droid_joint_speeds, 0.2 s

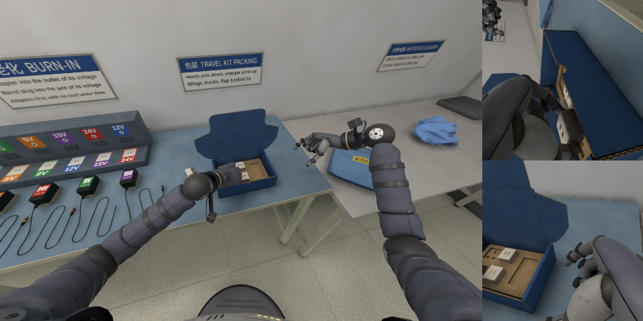R joints 34 32 -4 91 75 -85 14, 573 -218 168, -19 64 -74, 96 29 0, 50, tips 15 2 125, 15 92 126, 7 43 74, -10 41 66, -21 39 60. L joints 26 28 -45 120 16 -62 -30, 532 60 79, 68 18 -71, -28 96 -3, 21, tips 15 -22 124, 16 -71 125, 6 -45 63, -10 -43 56, -22 -41 51. Torso joints 724. Head 1 46. Camera 131 2 587, 70 2 -72, 3 -100 0

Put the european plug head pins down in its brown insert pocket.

[0.00, 0.00, 0.00, 0.00, 0.00, 0.00, 0.00, 0.48, 0.000, 0.000, 0.000, 0.000, 0.000, 0.000, 0.000, 0.000, 0.000, 0.000, 0.000, 0.000, 0.000, 0.000, 0.000, -0.08, 0.00, -0.03, -0.08, -0.08, 0.14, 0.00, 0.94, 0.000, 0.000, 0.000, 0.000, 0.000, 0.000, 0.000, 0.000, 0.000, 0.000, 0.000, 0.000, 0.000, 0.000, 0.000, 0.000, 0.00, 0.00]
